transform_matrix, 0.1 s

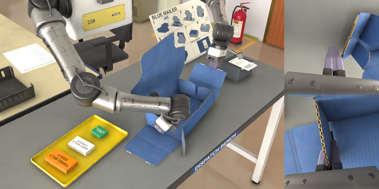R 482 -30 843, -53 -4 -85, -22 97 9, 2. L 410 348 925, 8 -31 -95, 23 -92 32, 0. Base. Camera 1162 -639 1648, -65 50 -58, 62 78 -2
right matrix: -0.821 -0.217 -0.528 0.482 -0.232 0.972 -0.040 -0.030 0.522 0.089 -0.848 0.843; gripper: 0.002
left matrix: 0.969 0.235 0.078 0.410 0.247 -0.918 -0.310 0.348 -0.002 0.320 -0.947 0.925; gripper: 0.000
base: 0.000 0.000 0.000

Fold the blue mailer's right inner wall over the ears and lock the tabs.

right matrix: -0.824 -0.209 -0.527 0.480 -0.214 0.975 -0.052 -0.029 0.525 0.070 -0.848 0.837; gripper: 0.000
left matrix: 0.969 0.234 0.077 0.414 0.246 -0.918 -0.312 0.327 -0.003 0.321 -0.947 0.940
